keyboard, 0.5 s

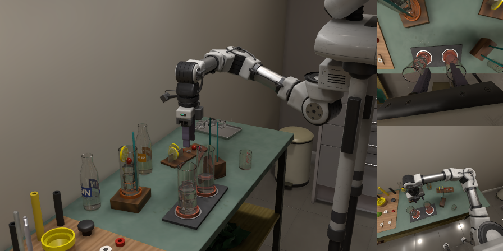R -6 631 1384, 1 100 -2, 27 2 96, 48. Base. Camera 1701, 0 39 92, 100 1 0

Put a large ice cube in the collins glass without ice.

> d11 r8 w121 q15 j1
